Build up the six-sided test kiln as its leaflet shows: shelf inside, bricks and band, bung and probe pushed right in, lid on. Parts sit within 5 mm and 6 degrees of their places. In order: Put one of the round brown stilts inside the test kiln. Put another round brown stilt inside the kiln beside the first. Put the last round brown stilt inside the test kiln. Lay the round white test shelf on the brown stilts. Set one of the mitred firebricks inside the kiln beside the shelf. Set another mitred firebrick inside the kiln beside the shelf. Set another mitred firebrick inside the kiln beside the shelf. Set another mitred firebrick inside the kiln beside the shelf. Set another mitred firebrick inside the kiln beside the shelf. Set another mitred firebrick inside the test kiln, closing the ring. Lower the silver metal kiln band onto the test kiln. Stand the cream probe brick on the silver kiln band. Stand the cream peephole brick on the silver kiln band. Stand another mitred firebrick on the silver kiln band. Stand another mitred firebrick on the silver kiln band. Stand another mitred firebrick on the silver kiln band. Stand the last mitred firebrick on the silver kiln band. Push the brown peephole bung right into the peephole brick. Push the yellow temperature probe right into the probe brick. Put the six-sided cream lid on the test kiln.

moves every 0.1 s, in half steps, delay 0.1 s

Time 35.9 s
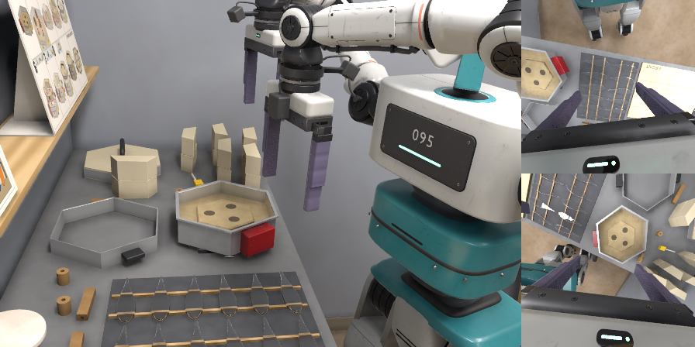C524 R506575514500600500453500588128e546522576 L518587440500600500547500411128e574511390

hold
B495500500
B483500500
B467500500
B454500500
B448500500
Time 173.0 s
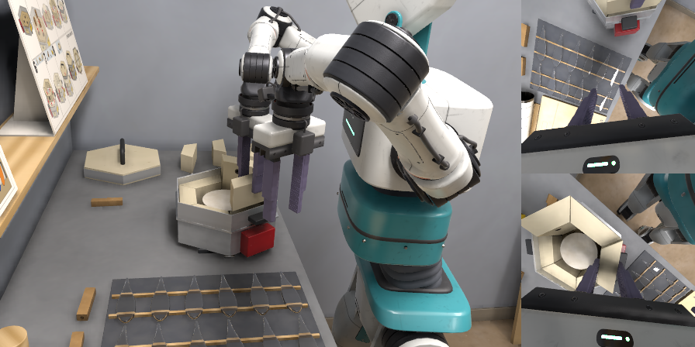C524 R502618503501600501564500423040e509538576 L517604451500600500577500564053e531523379

R500524500
R500516500
hold
hold
hold
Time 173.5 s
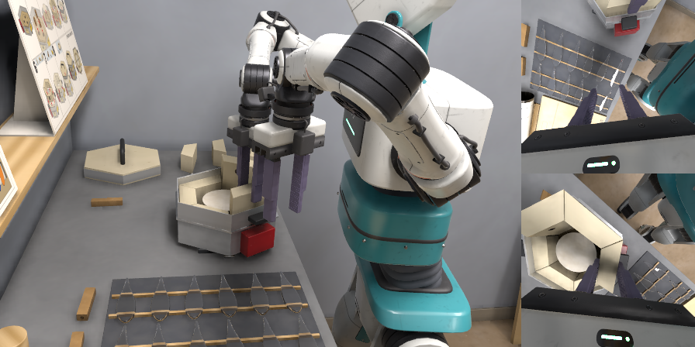C524 R502622503500600500564500423040e508540576 L517604451500600500577500564053e531523379

R501504502501500497510
R501504502501500497508
hold
hold
hold
hold
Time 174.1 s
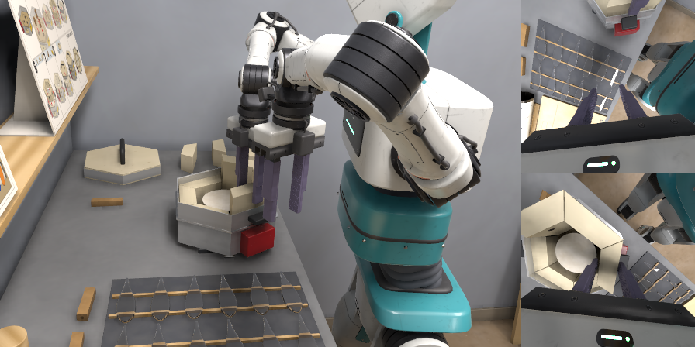C524 R502623503501600500564499423048e508540577 L517604451500600500577500564053e531523379

R500492500
R499480498
R499456498
R500428500e519462505
R499412518501510502500
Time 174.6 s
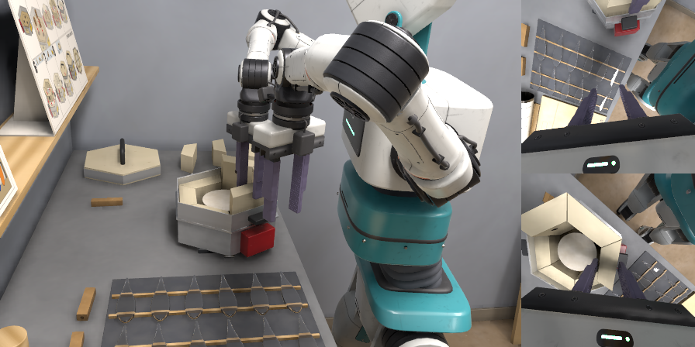C524 R502616503501600500564499423048e510536577 L517604451500600500577500564053e531523379

R500408548501524502500
R499436578500538500511
R499486606500550500500
R498524619500558500500
R499536621502560499500e571538592
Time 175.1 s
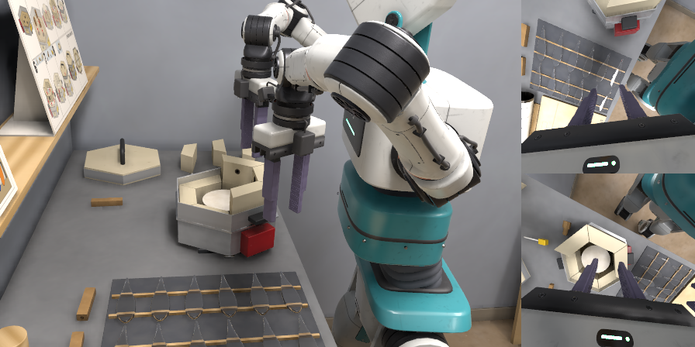C524 R502601522500600500535500406059e525535598 L517604451500600500577500564053e531523379

R499540621502558499500e576544582
R499540621502558499500e580552576
R499542621502560499500
R497542622504560499500
R497542622504558499500
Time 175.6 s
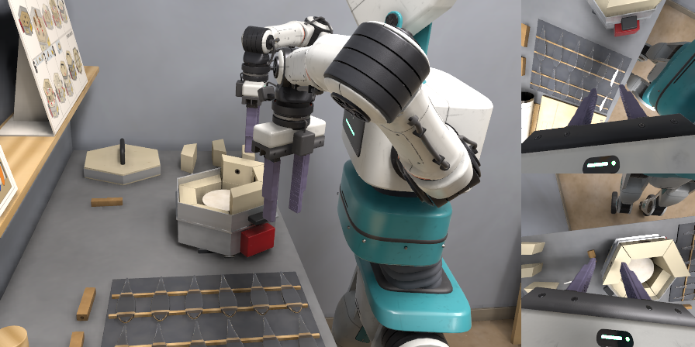C524 R501612555500600499479499402059e548550618 L517604452500600500577500564053e531523379

R499540621503558501500
R499540621503560501500
R497542622504560499500
R498542624504560499500
R498540624504558500500
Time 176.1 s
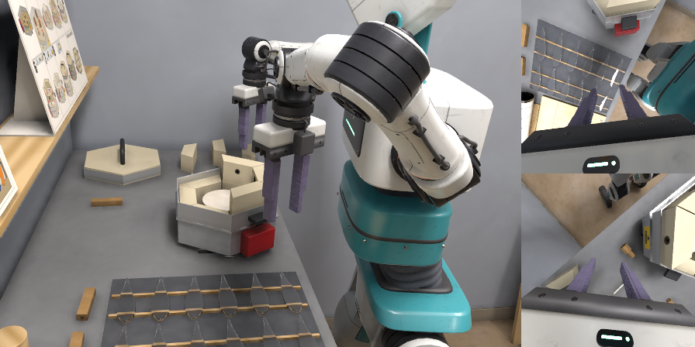C524 R500622588501600499430499428059e568565624 L517604451500600500577500564053e531523379

R498540624504558500500
R497542622503560501500
R496538614503556501500
R498532602504548499500
R497526579504536499500
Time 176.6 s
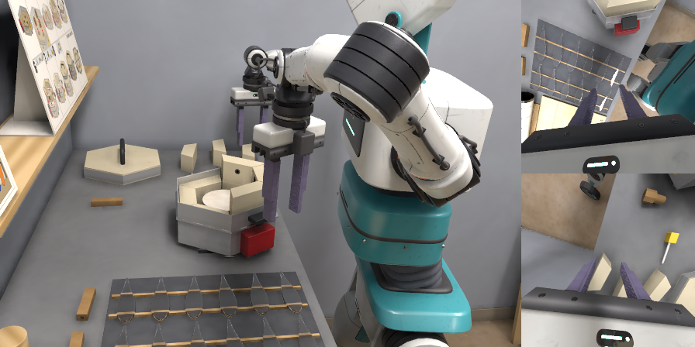C524 R500633620500600499403500475059e575569624 L517604452500600500577500564053e531523379

R498518553503524501500
R499508529503514501500
R500502511
hold
R498502501
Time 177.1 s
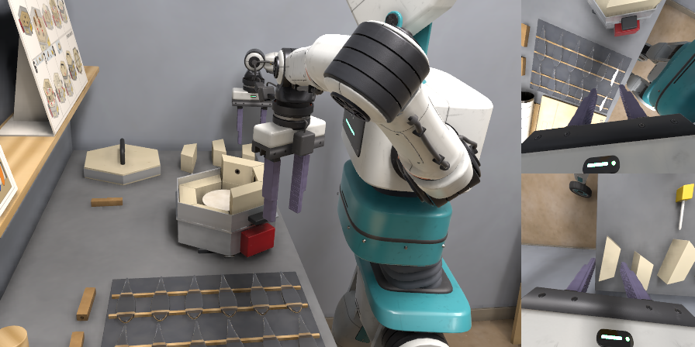C524 R500636630501600499400500491059e575569624 L517604451500600500577500564053e531523379

hold
R498506501500502500500
R496516500501506502500
R496530500501508502500
R497544499500506500500
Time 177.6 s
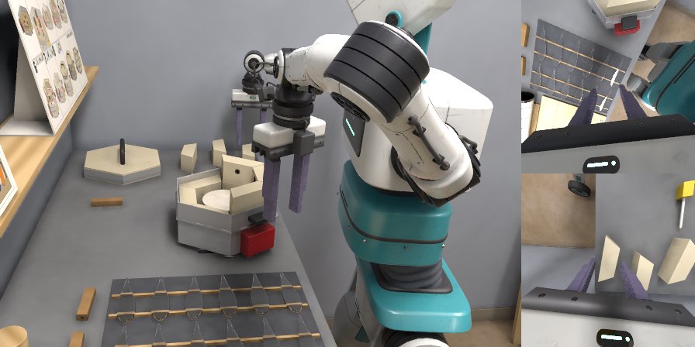C524 R499639630500600500400500494059e574569624 L517604451500600500577500564053e531523379

R498544501
R498532501
R500516500
R500506500
hold
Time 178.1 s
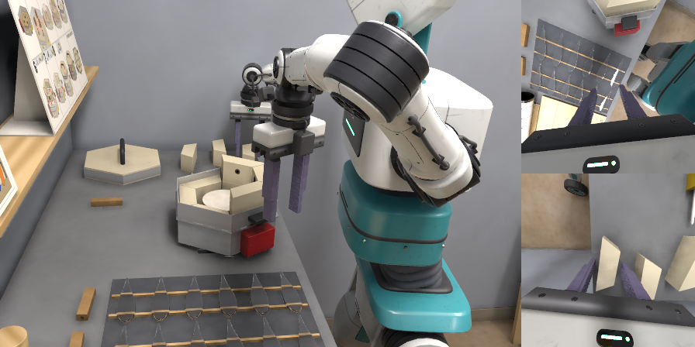C524 R499647630500600500400500496059e573569624 L517604451500600500577500564053e531523379

hold
R500500500500500500460
R500498500500500500460
R500500500500500500460
R500500500500500500460
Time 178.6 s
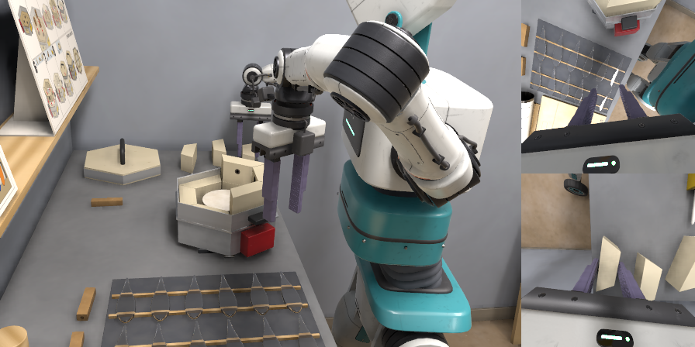C524 R499647630500600500400500496040e573569624 L517604451500600500577500564053e531523379

R500500500500500500490
R500500500500500500490
R500500500500500500490
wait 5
R500488500
R499472498500498500500
R497448486500492500500
R492430469500480500500
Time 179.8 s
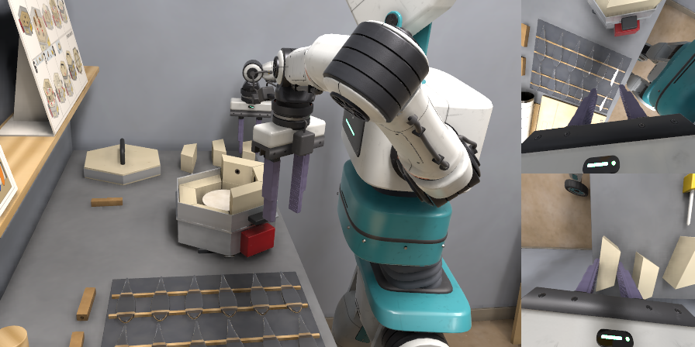C524 R499641629500600500400500493040e574569624 L517604452500600500577500564053e531523379

R482428438500458500500
R473438412500438500500
R470446398499428498500
R470450393499426498500
R469450392500426500500
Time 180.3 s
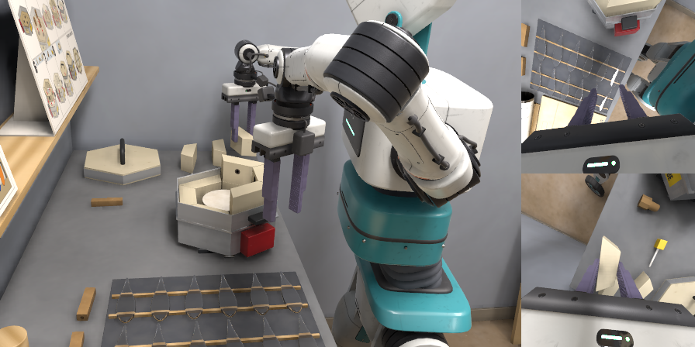C524 R492624605500600501420501440040e564564624 L517604451500600500577500564053e531523379

R469450392498426501500e440458485
R470450393497428499500e433452479
R468448394497428499500e429458475
R470450393497426499500e426460467
R470450393498426501500
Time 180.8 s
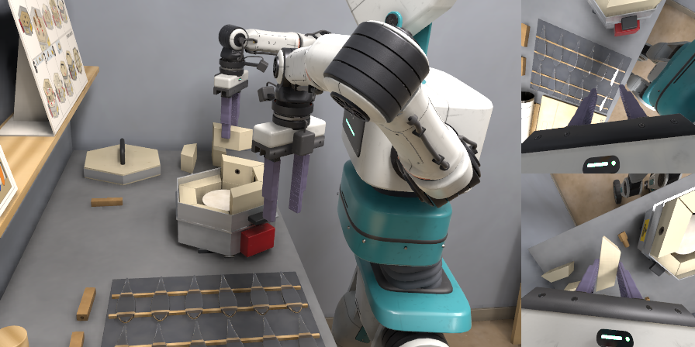C524 R484611576501600500478501402040e545553617 L517604452500600500577500564053e531523379

R470448393498428501500
R470450393500428500500
R468452394498426501500
R469458396498428501500e435464436
R476490415498442501500e448480446
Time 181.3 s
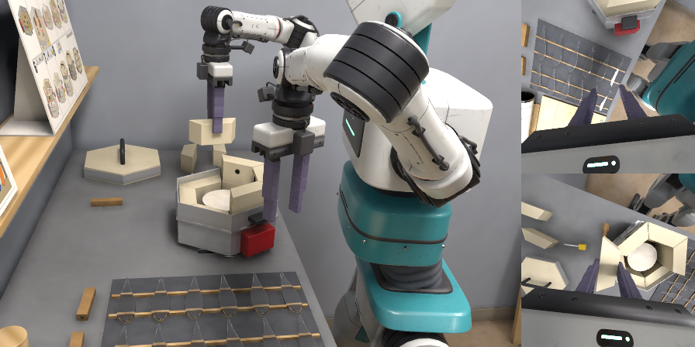C524 R475598546501600501547500412040e525542601 L517604451500600500577500564053e531522379

R484524438498458501500e464502465
R492538469498476501500
R496530491
R500516500
hold
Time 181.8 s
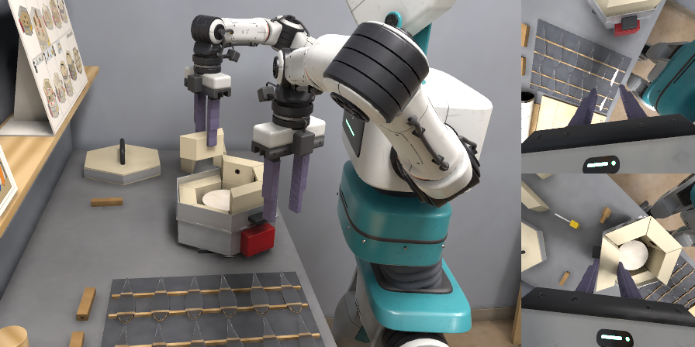C524 R473604538500600500564500423040e520544596 L517604452500600500577500564053e531523379

hold
hold
R500508500
R499520498502498499500
R499534498
R500540500
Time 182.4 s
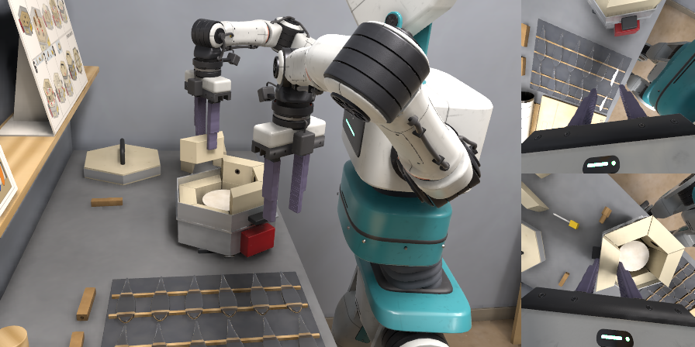C524 R473608538501600501564500424040e519546596 L517604451500600500577500564053e531523379

R501544502
R500544500
R500540500
R500532500
R500524500
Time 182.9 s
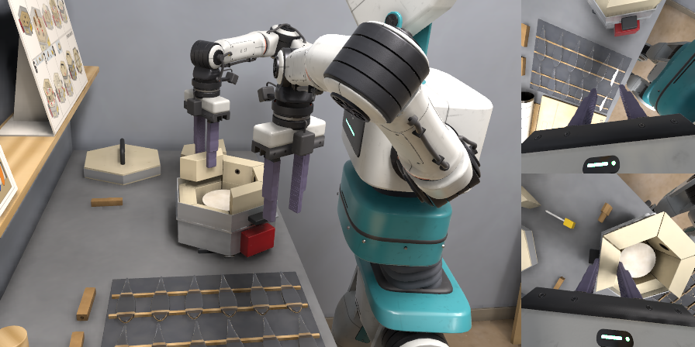C524 R473619538501600501564500424040e518551597 L517604451500600500577500564053e531523379

R500514500
R500506500
hold
hold
R500500500500500500500
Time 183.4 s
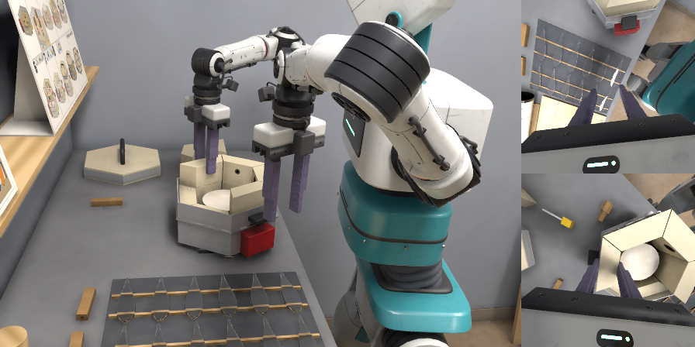C524 R473622538500600500564500424040e518551598 L517604451500600500577500564053e531523379

hold
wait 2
R500500500500500500510
R500500500500500500508
hold
hold
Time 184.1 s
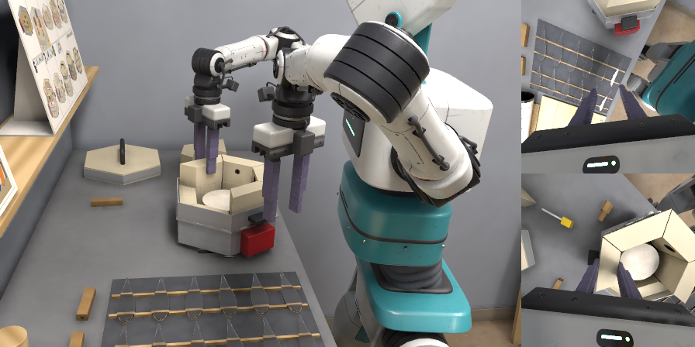C524 R473622538499600500564500424049e518552598 L517604451500600500577500564053e531523379

hold
hold
R500496500
R500484500501500497500
R500464500
R500434500500500500500
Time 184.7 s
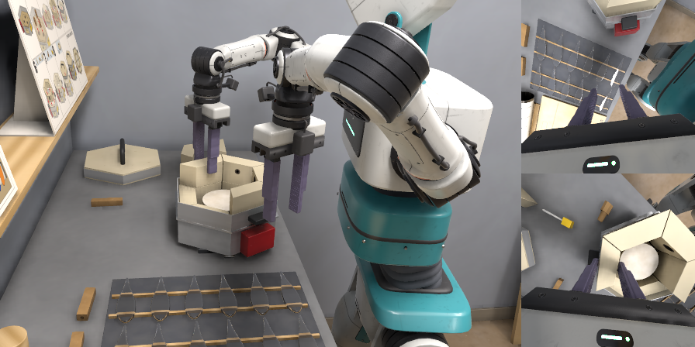C524 R473620538501600501564500424048e518550597 L517604451500600500577500564053e531523379

R497414514501496502500
R488416546500486500500
R479444577500476500511
R475496598500470500500
R473538610500466500500e533526539
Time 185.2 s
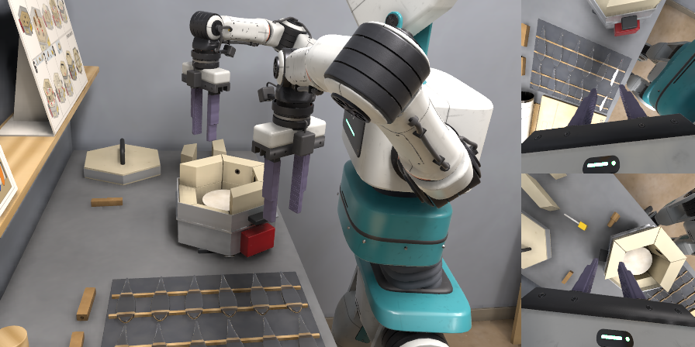C524 R470601550499600500574501433048e524547602 L517604451500600500577500564053e531523379

R473554614501466497500
R472556613500466500500
R472556613500466500500
R472556613503466501500
R471556611503466501500
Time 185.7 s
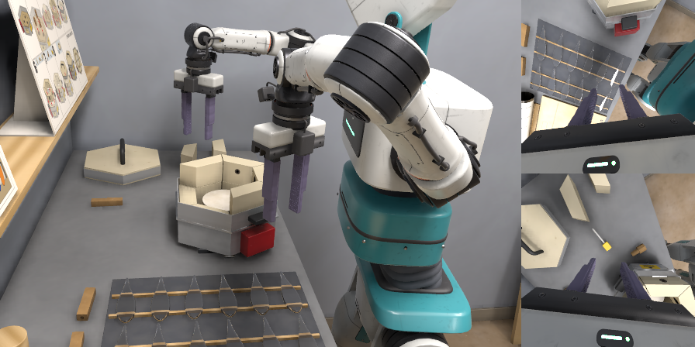C524 R462616581500600500591499460059e531556610 L517604451500600500577500564053e531523379

R471556611501466502500
R472556613500466500500
R472554608501466502500e486512493
R475548594501470502500e482512488
R479536575503476501500
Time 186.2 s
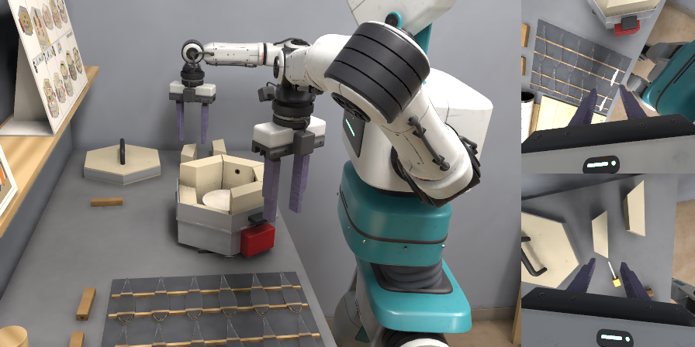C524 R455631611500600499600499490059e529562609 L517604452500600500577500564053e531523379

R483526550503484501500
R490514528503490501500
R494504511
hold
hold
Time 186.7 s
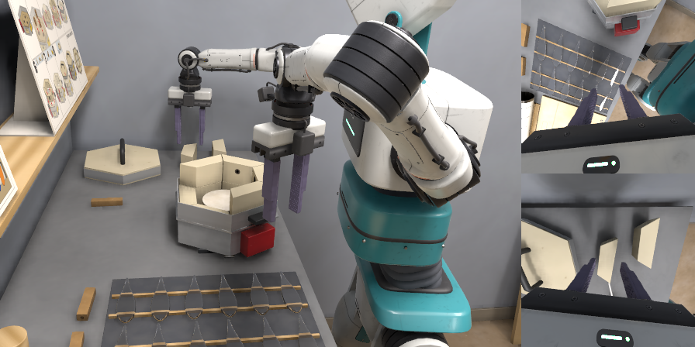C524 R452636621501600500600499501059e525564607 L517604451500600500577500564053e531523379

R499500498
R499504498
R497514497
R495528498
R495540498
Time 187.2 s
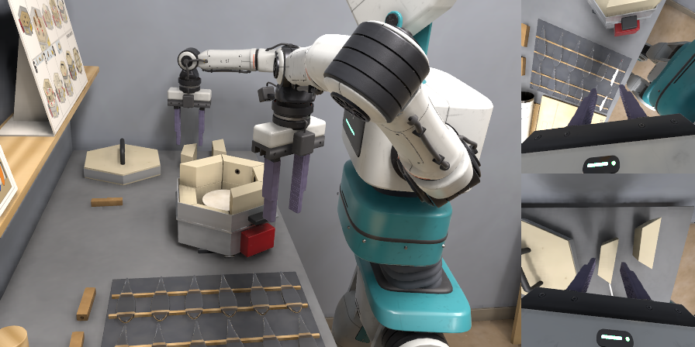C524 R451638621500600501600500501059e524565606 L517604451500600500577500564053e531523379

R497544499
R498534501
R500520500
hold
hold
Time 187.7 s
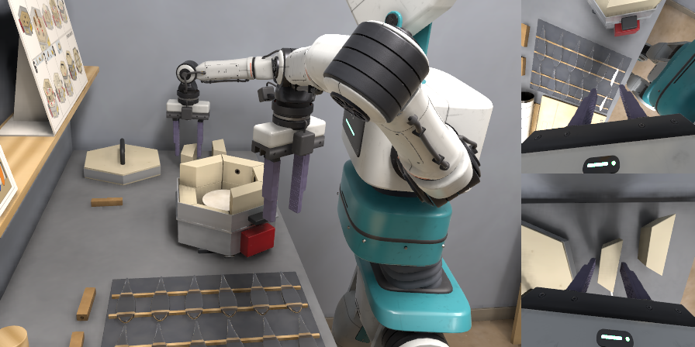C524 R451647621500600500600500501059e524569605 L517604451500600500577500564053e531523379

hold
R500500500498500501460
R500500500498500501460
R500500500500500500460
hold
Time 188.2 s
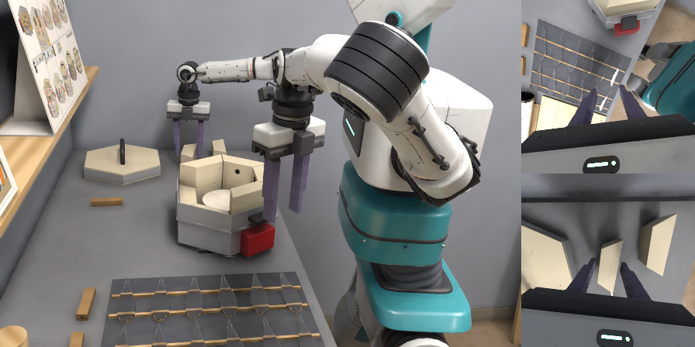C524 R451647621500600500600500501057e524569605 L517604451500600500577500564053e531523379

R500500500500500500460
R500500500500500500490
R500500500500500500490
R500500500500500500490
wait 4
R500488500
R500470500
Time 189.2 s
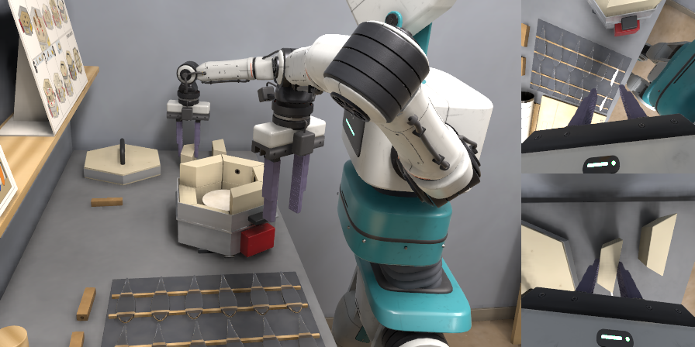C524 R451646621500600500600500501040e524568606 L517604451500600500577500564053e531523379

R500442500
R500418500
R499396498
R501384493500502500500
R507386474500512500500
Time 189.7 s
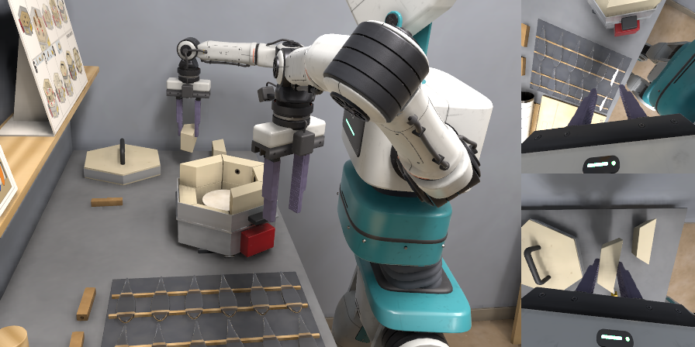C524 R451623620500600500600500500040e525559606 L517604452500600500577500564053e531523379

R512398450500524500500
R519428419500536500500
R525460395499546498500e519478510
R527482386499552498500e513484506
R528492381497554499500e507488501
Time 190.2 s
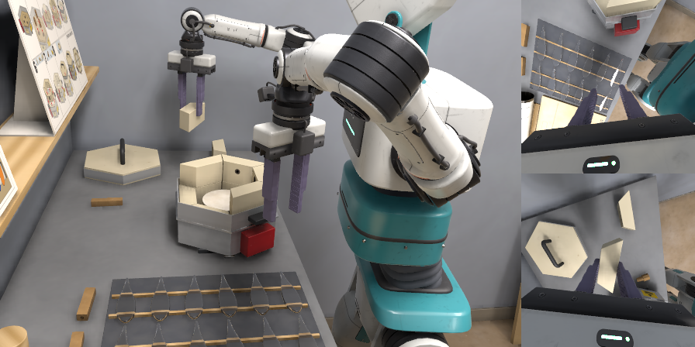C524 R456606597499600501594501465040e530551608 L517604451500600500577500564053e531523379

R529496378497556499500
R528494377498556501500
R526494377498554501500
R527494379497554499500
R527494379497554499500
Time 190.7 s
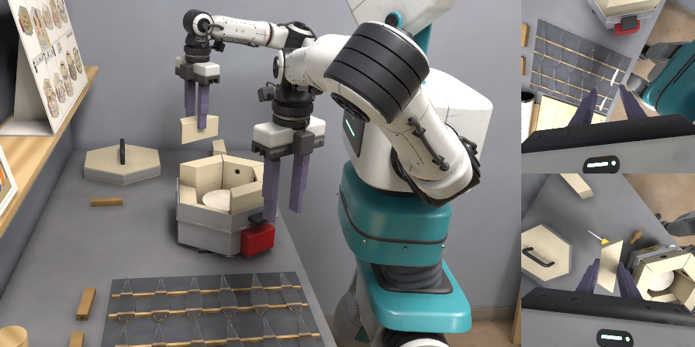C524 R464604565500600501563501423040e527548605 L517604451500600500577500564053e531523379

R529494378498554501500
R529494378500556500500e465472456
R528494381499556498500e463466446
R527494379497554499500
R528494381498554501500
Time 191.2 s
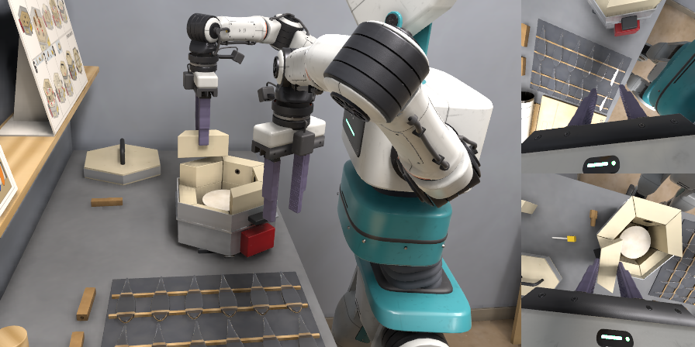C524 R472603531500600501517501401040e517541591 L517604451500600500577500564053e531523379

R528494381498556501500
R527494384498554501500
R525494397500548500500
R520498415500540500500
R513508447498524501500
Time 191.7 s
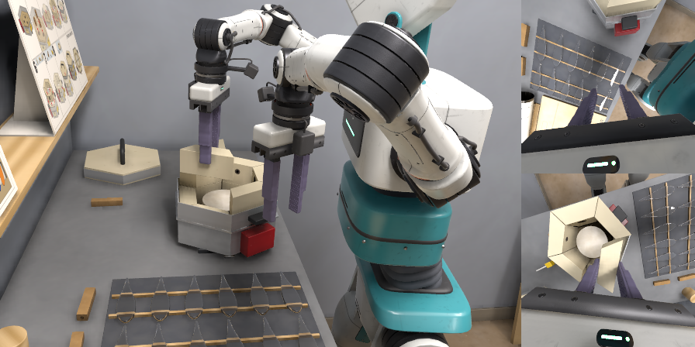C524 R479602502500600501470501405040e508535571 L517604451500600500577500564053e531523379

R506518476498510501500
R502514495498504501500
R500504500
hold
hold
R498508501499500498500
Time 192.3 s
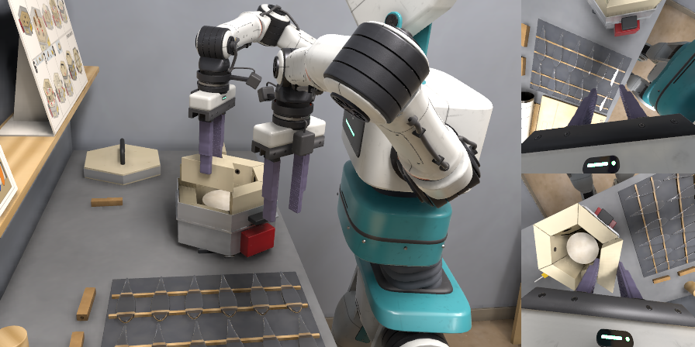C524 R480604499500600500465500406040e507535569 L517604451500600500577500564053e531523379

R496520501499500496500e496508501
R496532501e496510501
R498540501
R500542500
R503542501
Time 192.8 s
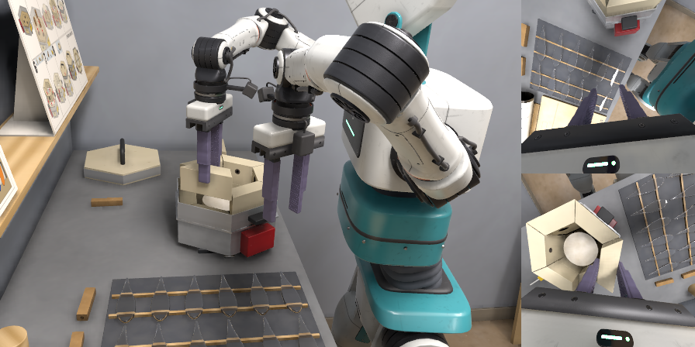C524 R479612499501600499465500406040e506539569 L517604451500600500577500564053e531523379

R500540500
R500532500
R500524500
R500516500
R500506500
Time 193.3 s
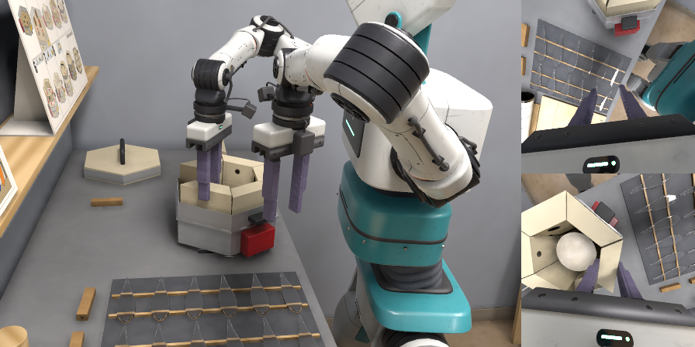C524 R479622499501600499465500406040e504543569 L517604451500600500577500564053e531523379

hold
hold
R500502500499500498510
R500502500499500498508
hold
hold
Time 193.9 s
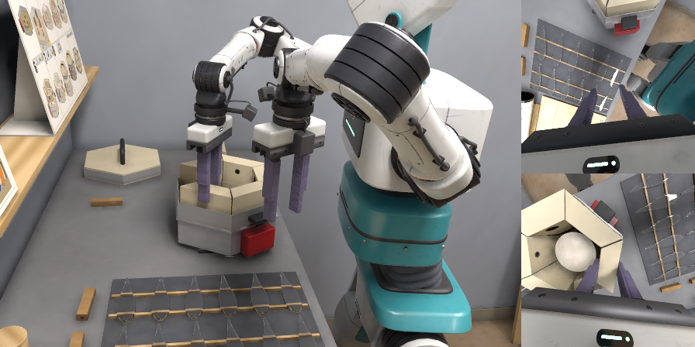C524 R479622499501600499465499406050e504543570 L517604451500600500577500564053e531523379

hold
R502500499
R502494499
R500482500
R499458503500498500500
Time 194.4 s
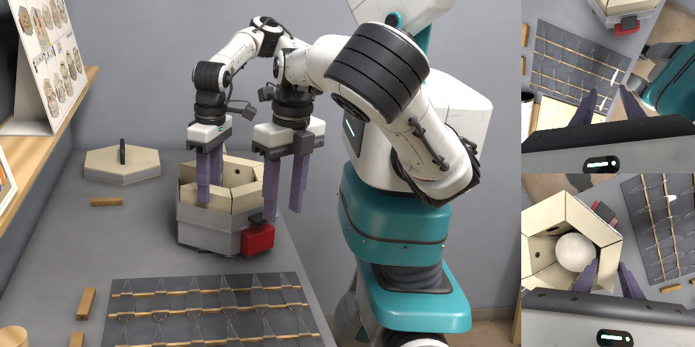C524 R479620499501600499465500406048e505542570 L517604451500600500577500564053e531523379

R499432509500496500500
R500424532501486502511
R499434567501472502500
R496460597500458500500
R496494614499450498500
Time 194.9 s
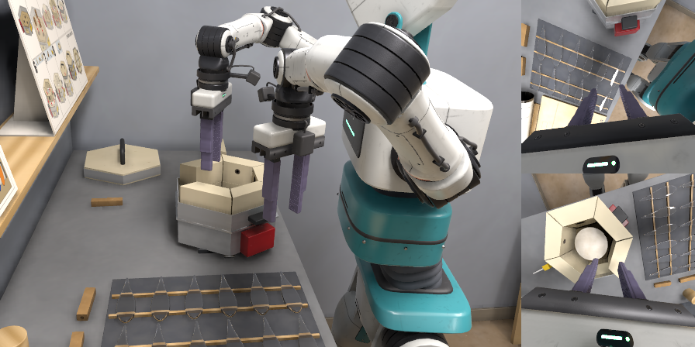C524 R479604513500600499485499401051e512538581 L517604451500600500577500564053e531523379

R497516620502448499500e546526587
R497522620502448499500
R497520620500448500500
R497522620502448499500
R497522620502446499500
